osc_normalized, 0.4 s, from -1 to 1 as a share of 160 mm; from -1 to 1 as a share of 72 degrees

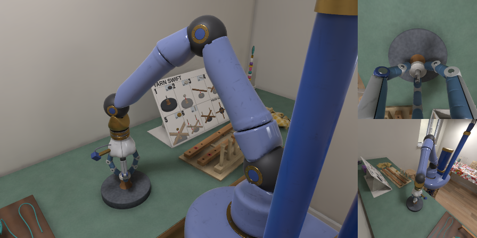R 468 161 897, -1 0 -100, 89 -45 -1, 32, tips 0 -24 147, 22 13 146, -19 12 146. Base. Camera -169 472 1471, 67 -58 -47, -65 -76 1

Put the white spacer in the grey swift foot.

[0.000, 0.000, -0.016, 0.000, 0.000, 0.000, 0.52, -0.006, -0.108, 0.025, 0.118, 0.078, 0.048, -0.102, 0.055, 0.031, 0.000, 0.000, 0.000]
